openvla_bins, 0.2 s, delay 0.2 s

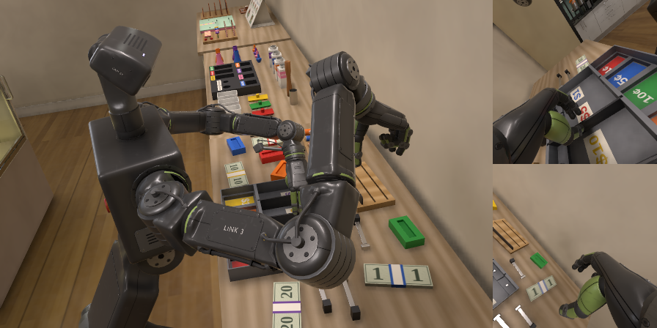R 260 -20 846, 12 84 53, 92 -29 25, 75, tips 15 1 124, 24 90 126, 6 93 125, -10 40 66, -21 39 60. L 147 127 1240, 12 91 41, -7 -40 91, 16, tips 15 -31 124, 24 -63 125, 6 -63 125, -10 -41 66, -21 -39 60. Base. Camera 847, -12 -84 -53

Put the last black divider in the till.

128 128 128 128 128 128 105 128 133 128 128 121 128 129 122 128 128 128 128 128 128 128 115 102 133 129 115 121 44 128 128 128 128 128 128 128 128 128 128 128 128 128 128 128 128 128 128
